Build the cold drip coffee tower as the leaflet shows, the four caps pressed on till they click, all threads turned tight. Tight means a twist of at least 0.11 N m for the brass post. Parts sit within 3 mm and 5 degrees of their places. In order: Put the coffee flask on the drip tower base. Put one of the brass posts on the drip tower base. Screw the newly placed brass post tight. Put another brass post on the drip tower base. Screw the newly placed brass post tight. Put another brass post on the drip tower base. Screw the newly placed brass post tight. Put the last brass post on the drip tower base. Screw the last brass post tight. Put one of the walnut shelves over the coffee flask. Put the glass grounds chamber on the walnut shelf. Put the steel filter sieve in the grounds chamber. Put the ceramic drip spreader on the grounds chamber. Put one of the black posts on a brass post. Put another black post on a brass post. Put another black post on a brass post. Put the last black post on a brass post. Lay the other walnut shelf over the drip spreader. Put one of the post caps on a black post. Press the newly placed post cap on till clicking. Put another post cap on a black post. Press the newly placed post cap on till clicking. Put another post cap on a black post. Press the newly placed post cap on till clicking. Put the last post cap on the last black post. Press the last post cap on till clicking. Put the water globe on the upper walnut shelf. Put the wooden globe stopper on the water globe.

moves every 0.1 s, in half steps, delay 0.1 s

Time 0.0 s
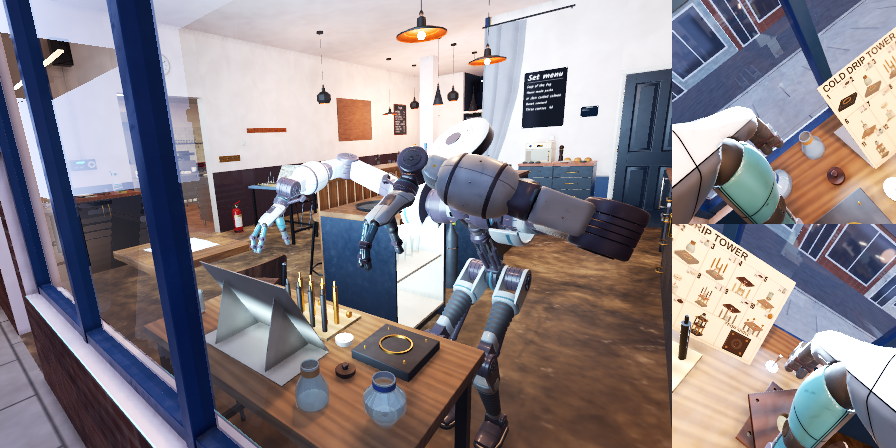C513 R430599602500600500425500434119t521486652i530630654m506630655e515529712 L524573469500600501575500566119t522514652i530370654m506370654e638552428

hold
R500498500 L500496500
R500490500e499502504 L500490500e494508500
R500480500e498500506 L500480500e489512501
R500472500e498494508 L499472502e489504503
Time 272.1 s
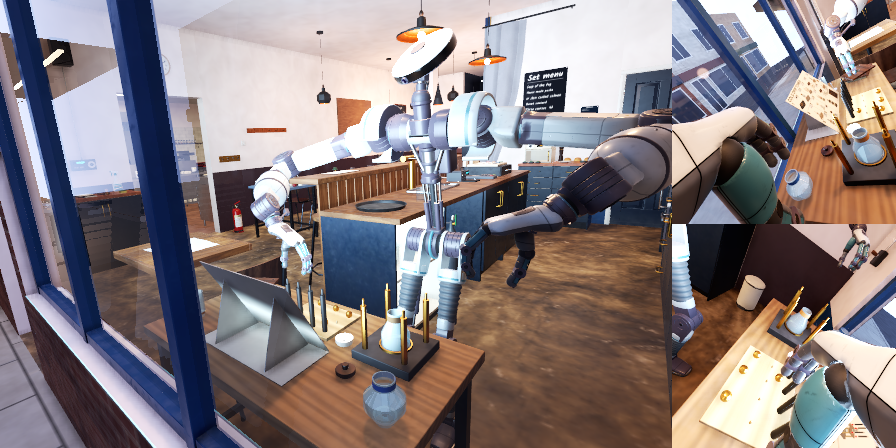C513 R454610562501600499572498430099t521498653i534618655m509618654e442521684 L577572424474596505594526480068t521486653i534398655m509398654e706506474

R419536559500514500500
R419534559499514502500
R419534559501514502500
R419534561502514501500
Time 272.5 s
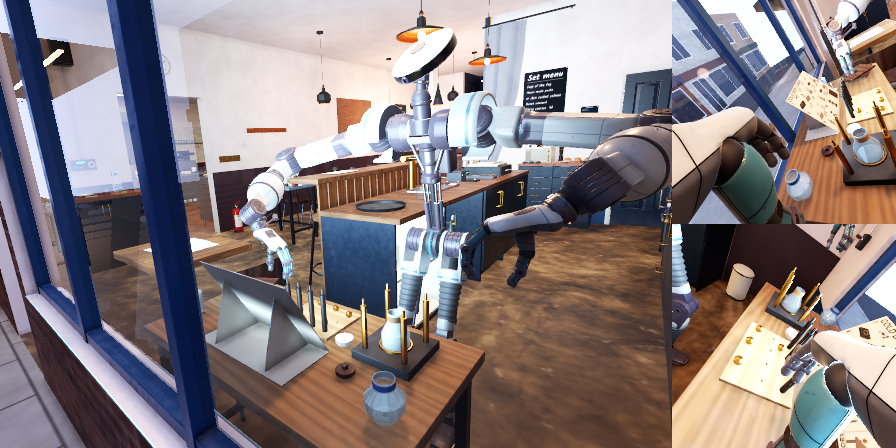C513 R437617575501600499564499423099t521498653i534618655m509618654e445518691 L577572424474596505594526480068t521486653i534398655m509398654e706506474

R421536559502514501500e505490512
R424538556501512502500e502494507
R433542548501510502500
R452550537501508502500
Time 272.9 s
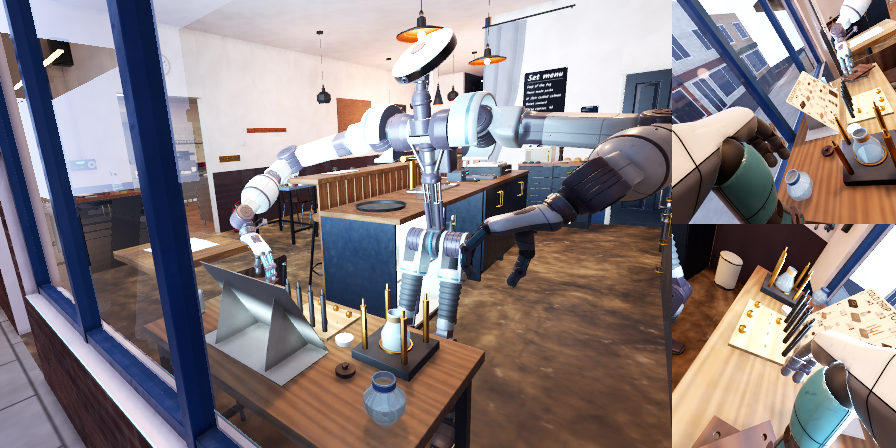C513 R419625588501600500556499417099t521498653i534618655m509618654e446516694 L577572424474596505594526480068t521486653i534398655m509398654e706506474

R474544518
R493534504
R501518498
R502504499
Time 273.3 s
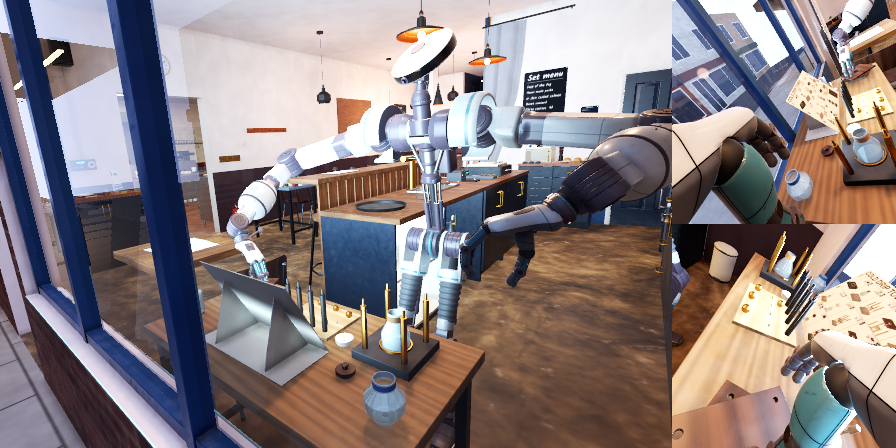C513 R413634593500600500553500415099t521498653i534618655m509618654e446520692 L577572424474596505594526480068t521486653i534398655m509398654e706506474

R500500500500502500500
hold
R500500500
R502506501
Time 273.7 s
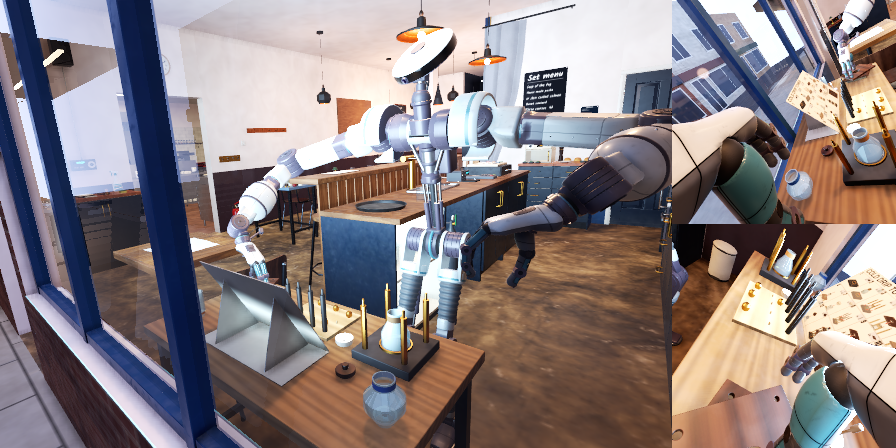C513 R413635593500600500552500415099t521498653i534618655m509618654e446521692 L577572424474596505594526480068t521486653i534398655m509398654e706506474

R501522502
R501534504500498500500
R501536504
R502530501
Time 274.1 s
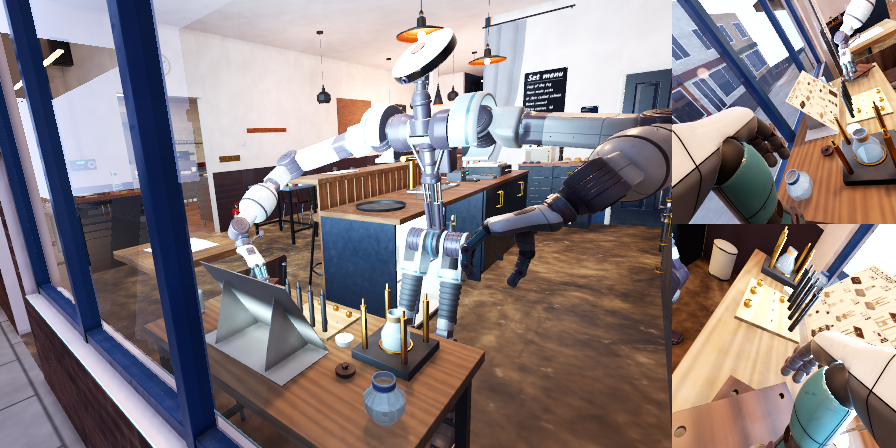C513 R413640594500600500553500415099t521498653i534618655m509618654e447524691 L577573424474596505594526480068t521486653i534398655m509398654e706506474

R500516500
hold
Rt500502500i500499500m500499500
Rt500506500i500495500m500495500
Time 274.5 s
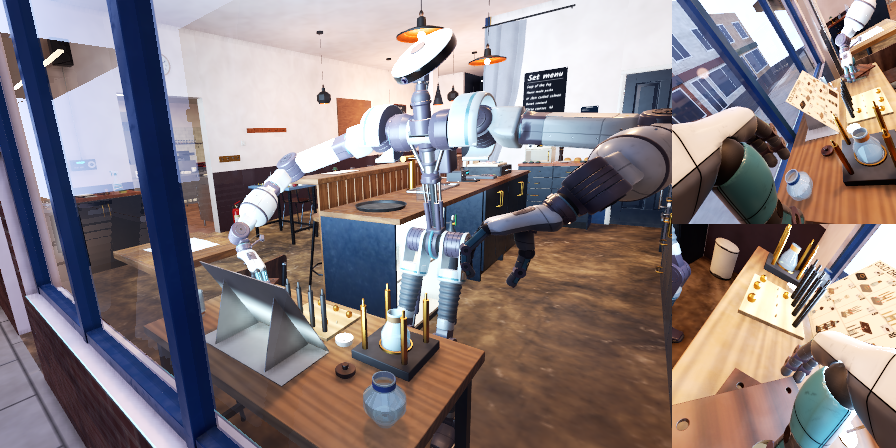C513 R413643594500600500553500415099t521498653i534618655m509618654e447525690 L577572424474596505594526480068t521486653i534398655m509398654e706506474

Rt500506500i500495500
Rt500506500i500495500m500495500
Rt500506500i500495500m500495500
Rt500505500i500495500m500495500
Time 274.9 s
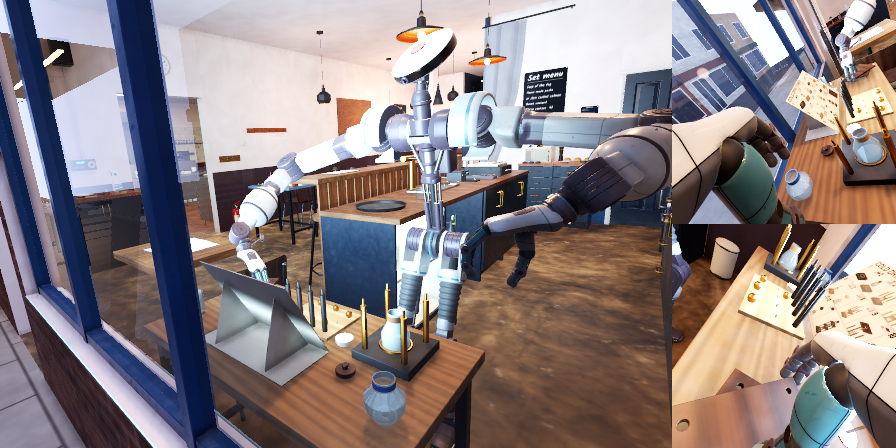C513 R413643594500600500553500415088t521504653i534613655m509613654e447525690 L577573424474596505594526480068t521486653i534398655m509398654e706506474

Rt500501500i500495500m500495500
Ri500501500m500495500
Rt500505500i500499500m500499500
Rt500512500i499496500m500498500
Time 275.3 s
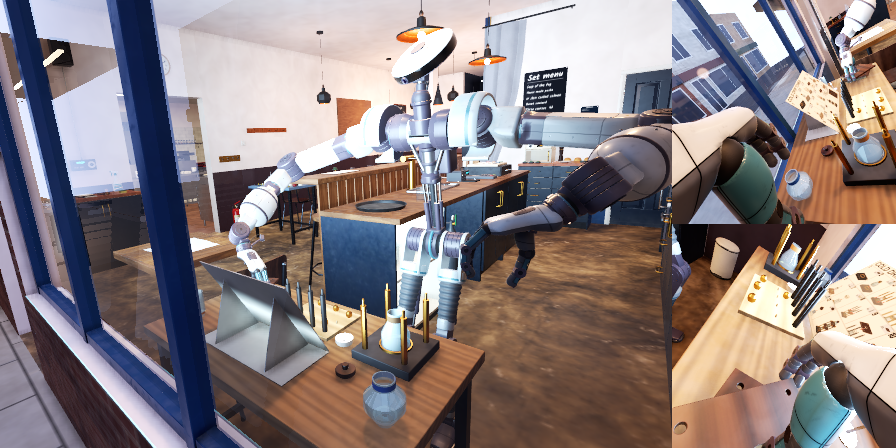C513 R413643594500600500553500415081t521506653i534609655m509607654e447525690 L577572424474596505594526480068t521486653i534398655m509398654e706506474

Rt501519500i499492500m500495499
Ri499492500m500494499
Rt501518499i499490500m500491499
hold
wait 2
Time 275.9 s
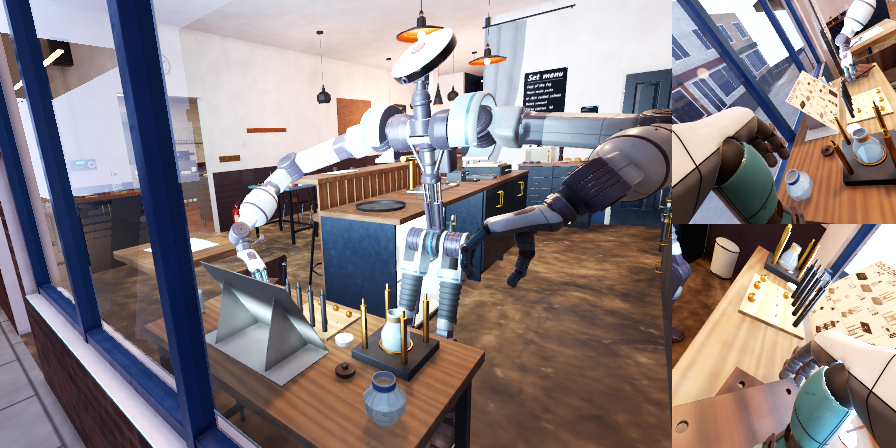C513 R413643594500600500553500415076t521510653i534607655m509607654e447525690 L577572424474596505594526480068t521486653i534398655m509398654e706506474

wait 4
R500472500
R501442498
R503412497
R513402491500502500500
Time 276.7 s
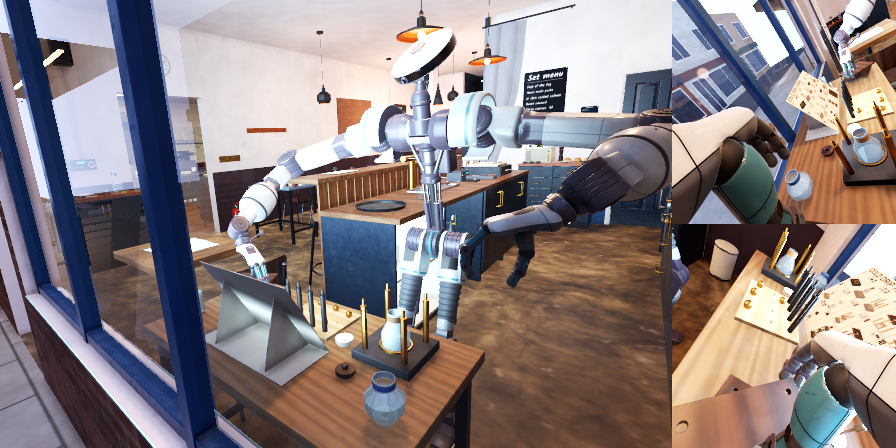C513 R413635593500600500553500415075t521510653i534607655m509607654e447522692 L577572424474596505594526480068t521486653i534398655m509398654e706506474

R523400477500504500500
R537410463501504498500
R552428446501506498500e497472503
R562446434500508500500
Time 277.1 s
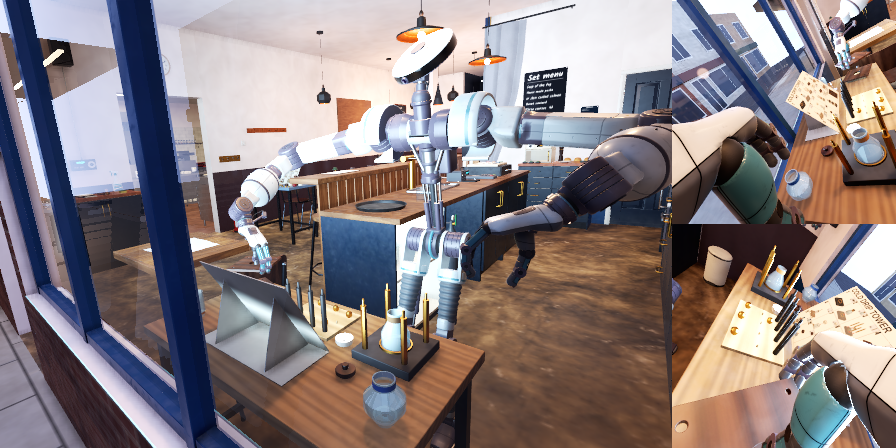C513 R420614587500600500550500414075t521510653i534607655m509607654e448512698 L577572424474596505594526480068t521486653i534398655m509398654e706506474

R567458429500508500500
R572466429501508498500
R572468427500508500500
R573470425498508499500
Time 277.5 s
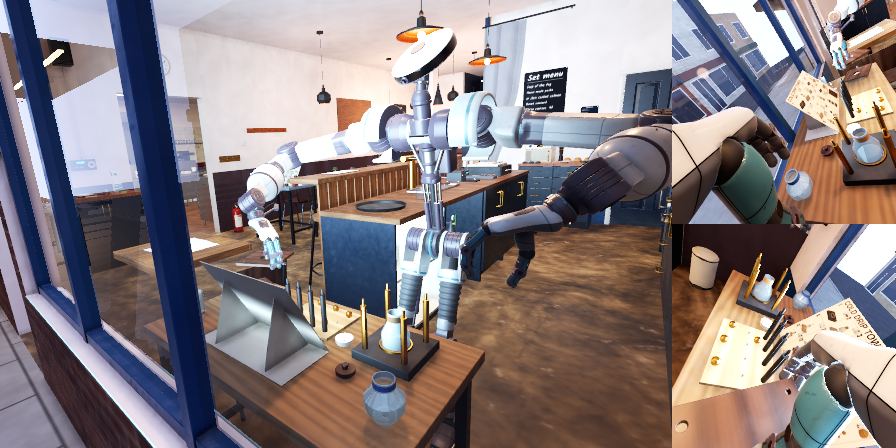C513 R436605569500600500544501410075t521510653i534607655m509607654e446512694 L577573424474596505594526480068t521486653i534398655m509398654e706506474

R573472425498508499500
R573472425500508500500
R573472425500508500500e482522453
R573474425500510500500
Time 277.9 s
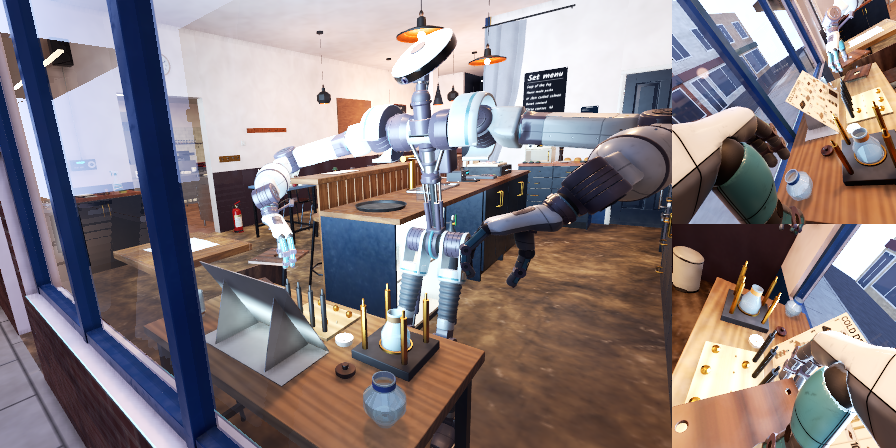C513 R450600555500600500539500408075t521510653i534607655m509607654e443517688 L577572424474597505594526480068t521486653i534398655m509398654e706506474

R573476425500510500500
R577482426500508500500
R575484425498508499500
R575486423498508499500
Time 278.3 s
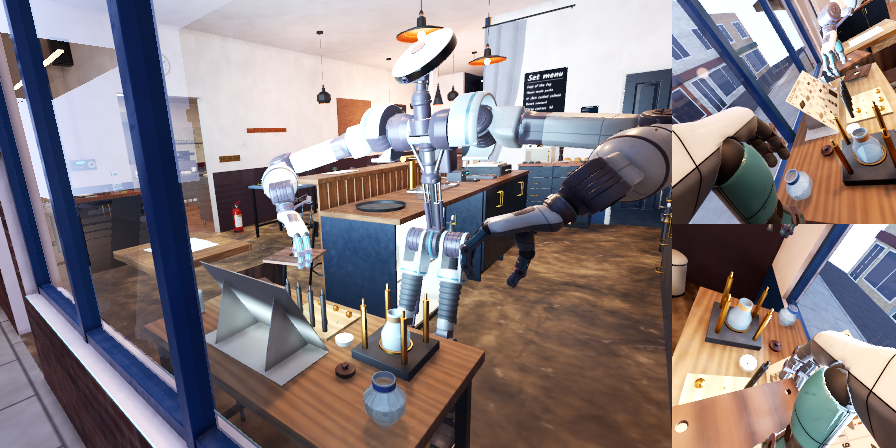C513 R466595538500600500532500405075t521510653i534607655m509607654e439524675 L577573424474597505594526480068t521486653i534398655m509398654e706506474

R575490423500508500500
R575492423499510502500e494544409
R575496423499510502500
R575500423500508500500
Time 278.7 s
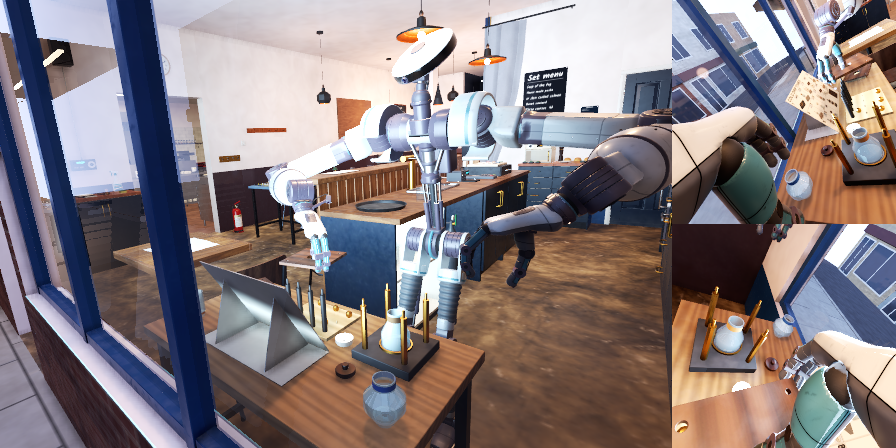C513 R482593521500600500525500403075t521510653i534607655m509607654e437534657 L577572424474597505594526480068t521486653i534398655m509398654e706506474

R575504423500508500500
R575506423498508501500
R575506423498508501500e523546396
R575508423500508500500t499517499e527540395
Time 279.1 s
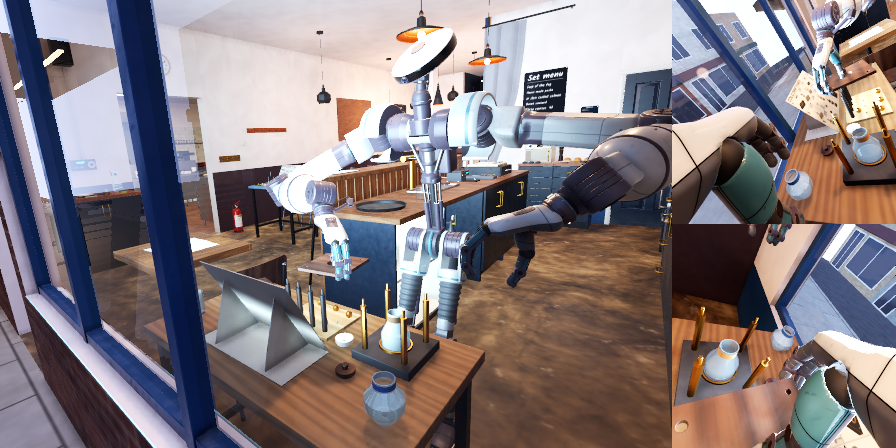C513 R499594504500600500519500402075t521510653i534607655m509607654e440546635 L577573424474597505594526480068t521486653i534398655m509398654e706506474

R575508423500510500500e535540396
R575506423499510502500e541538397
R575508423499508502500e545536398
R575508425499508502500e548532403
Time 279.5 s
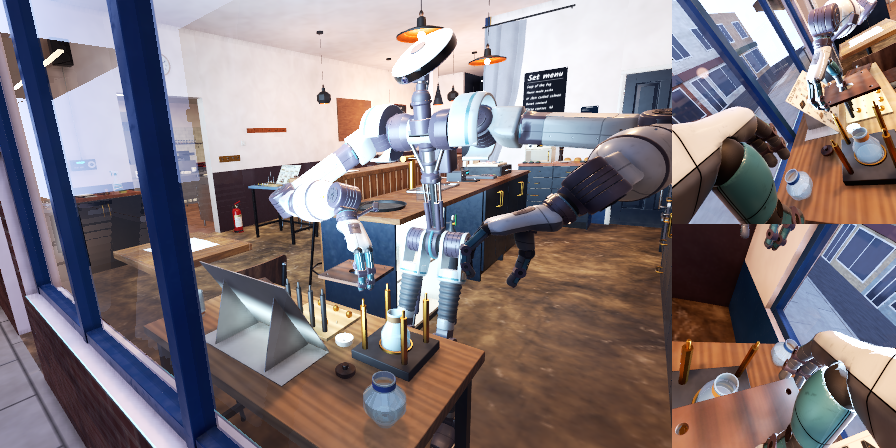C513 R517596485500600500511500401075t520511653i534607655m509607654e450556606 L577573424474597505594526480068t521486653i534398655m509398654e706506474

R565510437500506500500e545524419
R549512451500506500500e539520442
R526518472e525516472
R511524491t502517499e512512493
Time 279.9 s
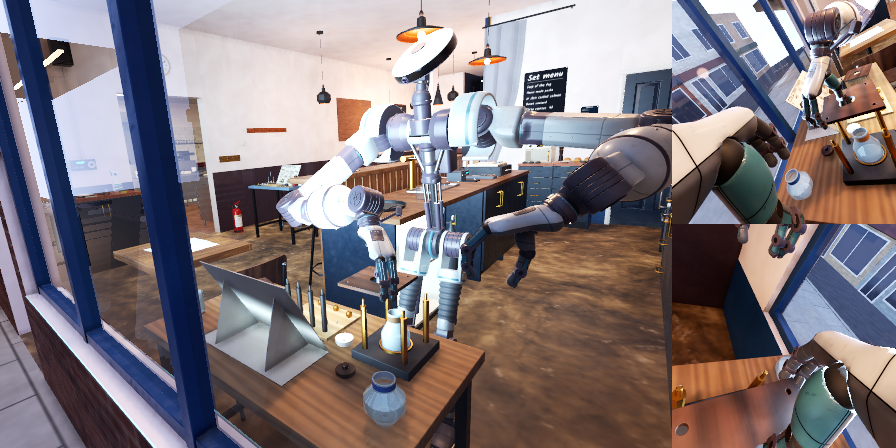C513 R528599474500600501507501400075t520511653i534607655m509607654e458561592 L577573423474596505594526480068t521486653i534398655m509398654e706506474

R500516500
R499504502
hold
hold
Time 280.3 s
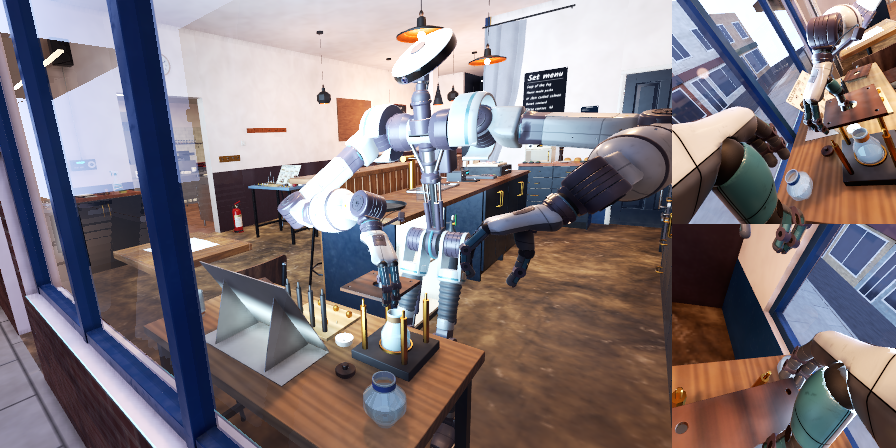C513 R528601474500600500507500400075t521510653i534607655m509607654e458562593 L577572424474596505594526480068t521486653i534398655m509398654e706506474

R514502487
R528504475
R533506470
R531504471502500501500
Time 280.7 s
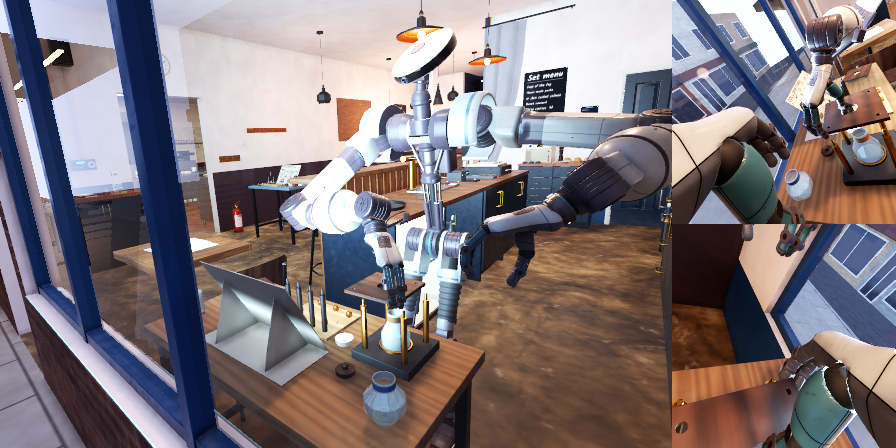C513 R533602469500600500507500400075t521510653i534607655m509607654e462563588 L577573424474596505594526480068t521486653i534398655m509398654e706506474

R525508478
R516510486
R508508494
R502500499501500498500
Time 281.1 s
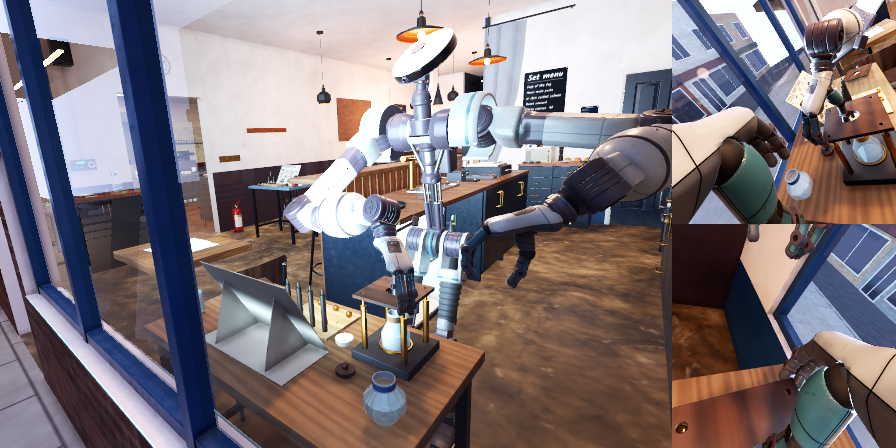C513 R536604466500600501507501400075t521510653i534607655m509607654e465564584 L577573424474596505594526480068t521486653i534398655m509398654e706506474

R500498500
hold
R500500500
R500504500
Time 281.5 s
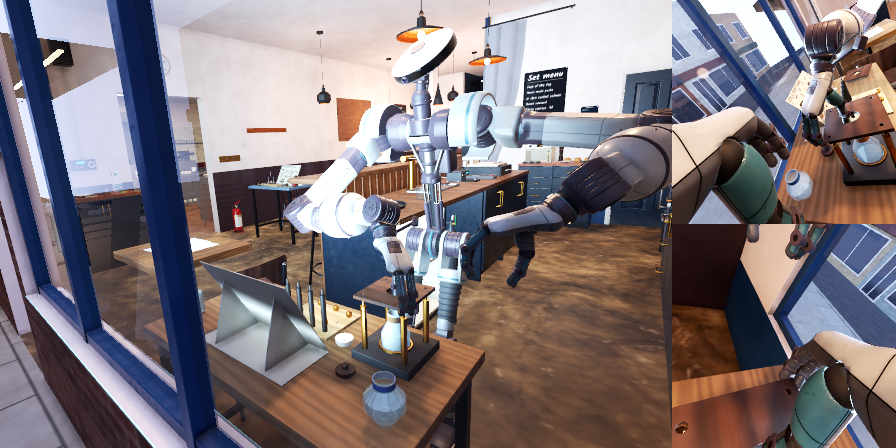C513 R536604466501600501507501400075t521510653i534607655m509607654e465564584 L577573424474596505594526480068t521486653i534398655m509398654e706506474

R500508500502502501500
R500508500
R500508500
R499508502
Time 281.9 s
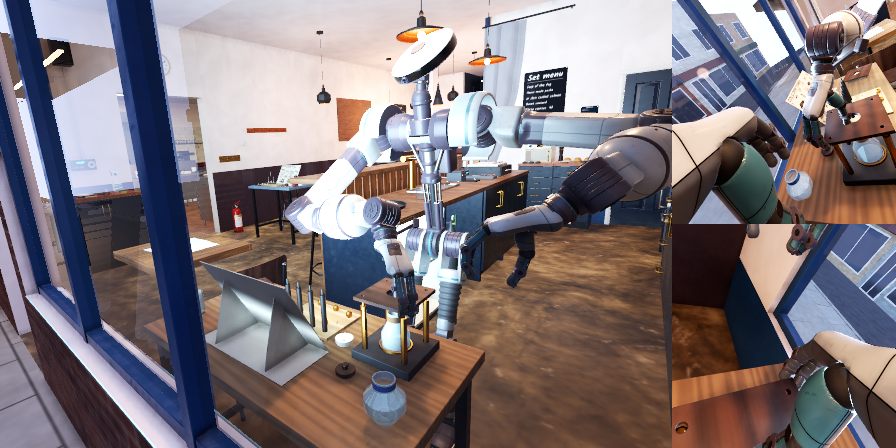C513 R536606466501600502506502400075t521510653i534607655m509607654e466565584 L577573424474596505594526480068t521486653i534398655m509398654e706506474

R499508502
R500504500
hold
hold
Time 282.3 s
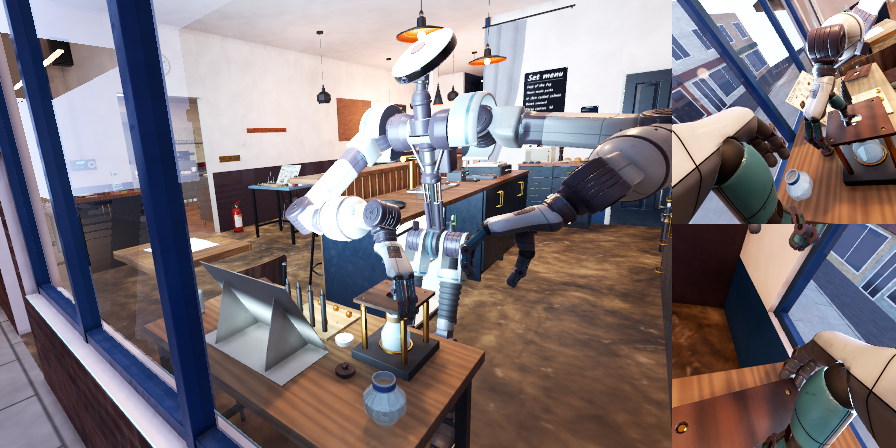C513 R536607466501600502506502400075t521510653i534607655m509607654e466566584 L577573424474596505594526480068t521486653i534398655m509398654e706506474

R500506500
R500514500
R500516500500500500500e499502504
R500514500t501513500i498493500m501494500e497500503
R499508502t500504500i499498500m500498500
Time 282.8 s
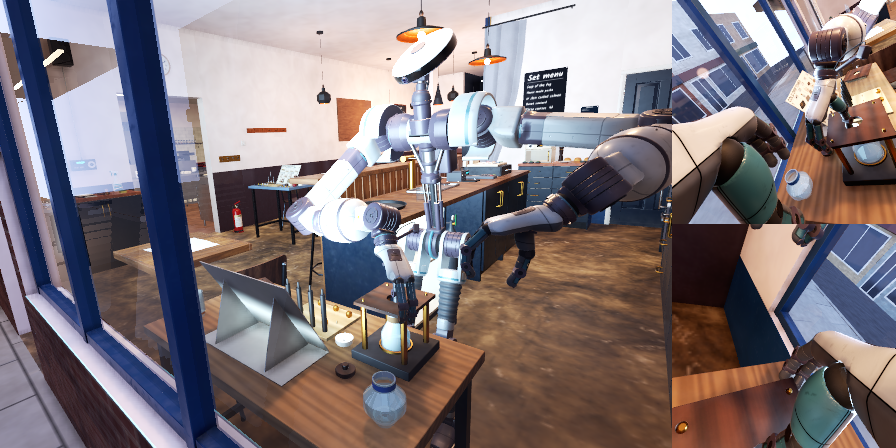C513 R536610466501600501506501400075t521510653i534607655m509607654e467566585 L577573424474596505594526480068t521486653i534398655m509398654e706506474

R500504500500500500500t500499500i500501500m500501500
R500502500
Ri500501500m500501500
Rt500499500i500501500m500501500
Rt500497500i500503500m500503500
Rt500492500i500507500m500507500
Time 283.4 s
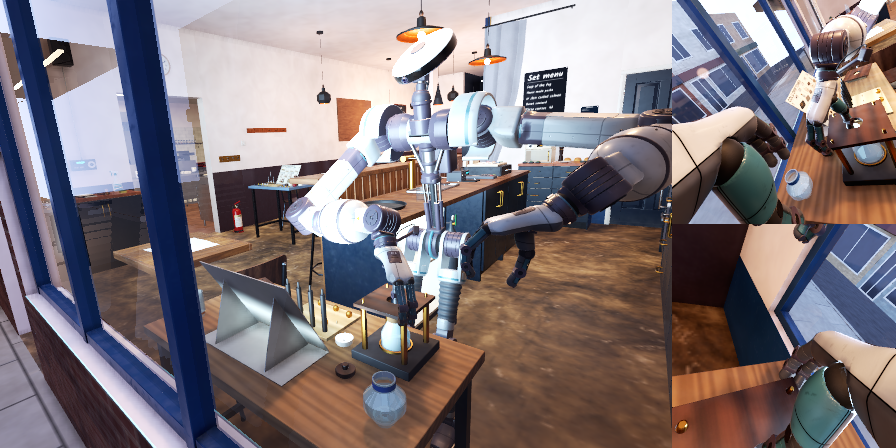C513 R536611466501600501506501400080t521508653i534609655m508609654e466567585 L577573424474596505594526480068t521486653i534398655m509398654e706506474

Rt500489500i500510500m500510500
Rt500492500i500506500m500507500
Rt500497500m500503500
hold
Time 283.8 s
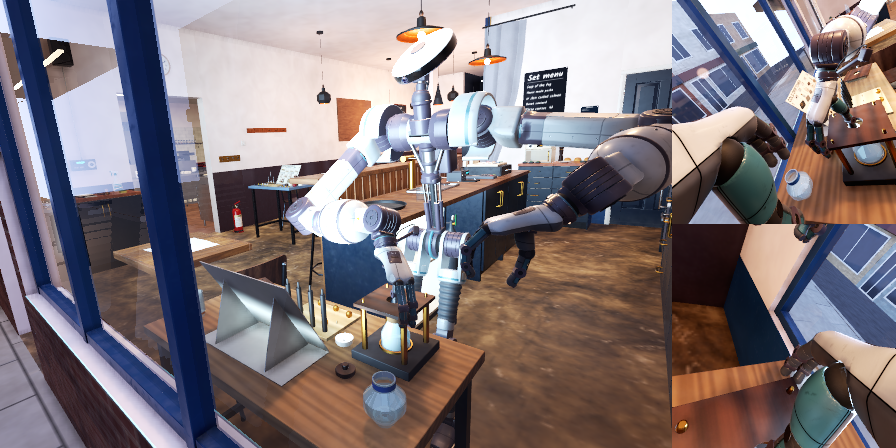C513 R536611466500600501506501400099t521498653i534618655m509618654e466567585 L577573424474596505594526480068t521486653i534398655m509398654e706506474

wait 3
Rt501500500
R500496500
R500474500
R495448503t500501500i499498500m500498500
R476432512t500505500i499495500m500495500
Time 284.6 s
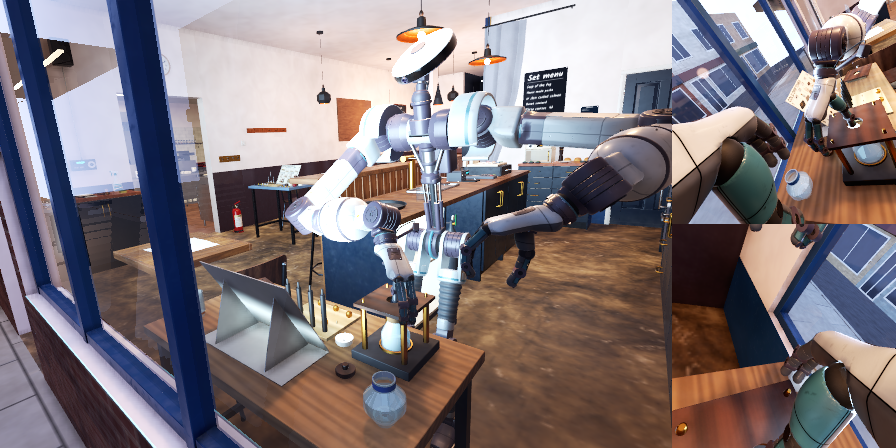C513 R536607466501600501506501400099t522498653i534618655m509618654e466566585 L577573424474596505594526480068t521486653i534398655m509398654e706506474

R456432523
R434448536t500504500i500496500m500495500e449462542
R417464545500498500500i500499500m500499500e442464561
R408474549t500507500i500496500m500496500e444468574
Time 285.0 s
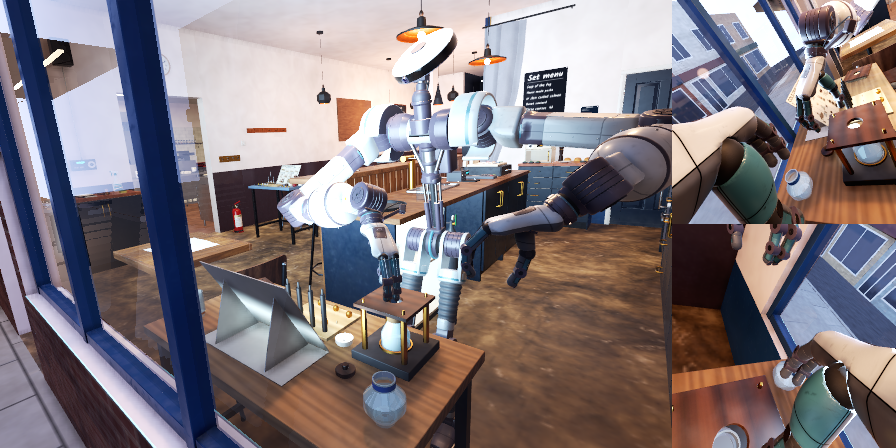C513 R523593473500600500507500400088t522503653i533612655m509612654e455557593 L577572424474596505594526480068t521486653i534398655m509398654e706506474

R408478549t499500500i500499500m501500500
R408474547t500505500i500497500m500497500
R410476548500498500500t500498500i500501500m500501500
R409476550
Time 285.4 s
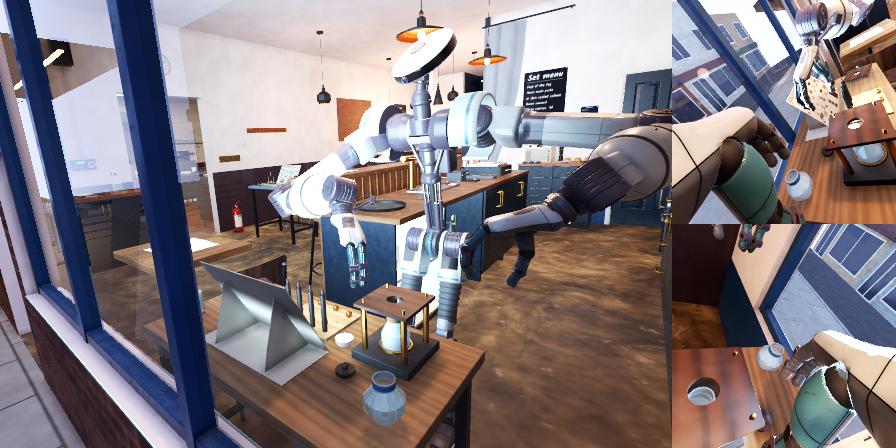C513 R505589483500600500507500400082t521507653i533610655m509610654e447553606 L577572424474596505594526480068t521486653i534398655m509398654e706506474

R409476550m500501500
R408476549e467456574
R408478547502498499500
R408476547
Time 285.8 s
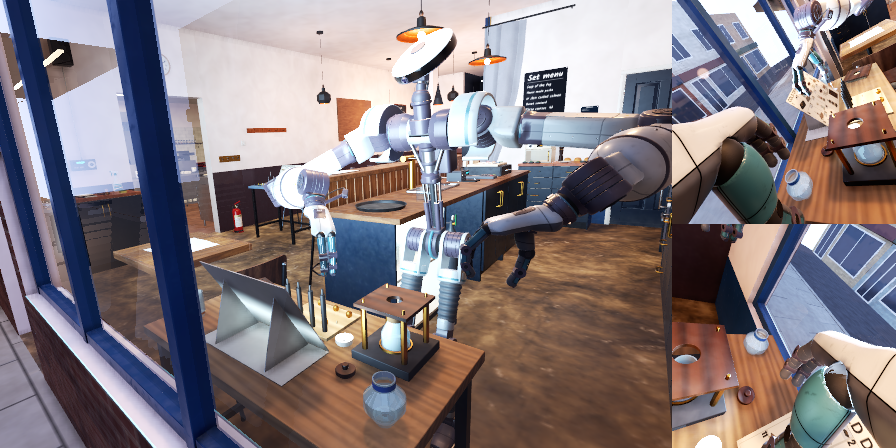C513 R486584494500600500508500400085t521505653i533611655m509611654e440545623 L577573424474596505594526480068t521486653i534398655m509398654e706506474

R410476548500498500500
R410478548
R408482549
R408484549
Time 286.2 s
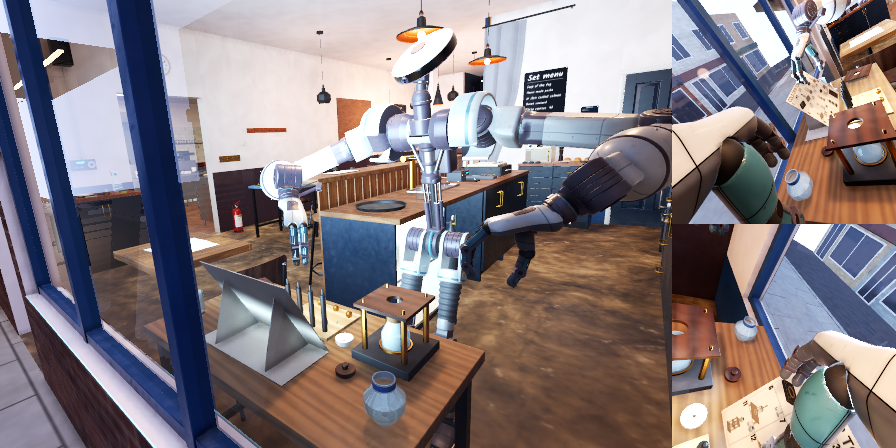C513 R466579504500600500510500400085t521505653i533611655m509611654e436537639 L577572424474596505594527480068t521486653i534398655m509398654e706506474

R408486549e493462562
R408488549500498500500
R408490549
R409496552
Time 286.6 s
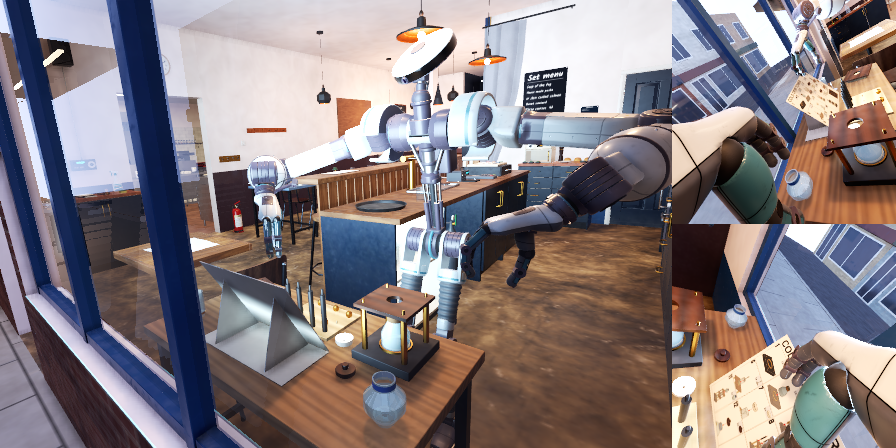C513 R446576515500600499511499401086t521505653i533611655m509611654e435529653 L577572424474596505594526480068t521486653i534398655m509398654e706506474

R407496551
R408498549
R408502549500498500500
R408506549e504480530
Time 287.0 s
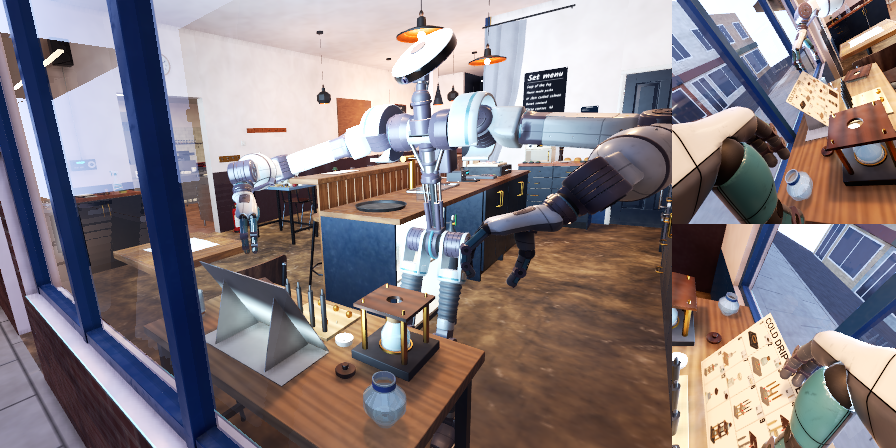C513 R426575526500600499511499401086t521505653i533611655m509611654e436525663 L577572424474596505594526480068t521486653i534398655m509398654e706506474

R406506549
R406504549
R409510552
R407506551499498502500
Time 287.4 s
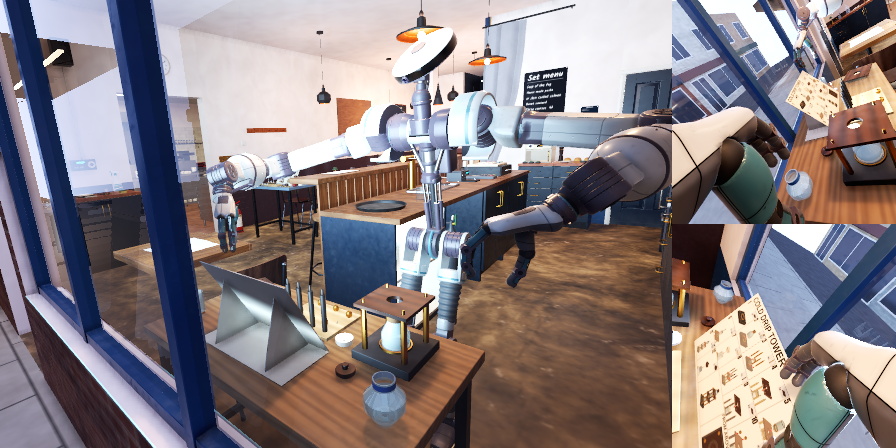C513 R405577538501600499512499401086t521505653i533611655m509611654e437522669 L577573424474596505594526480068t521486653i534398655m509398654e706506474

R408504549
R408506549
R408508549e496496493
R408510549e494496486
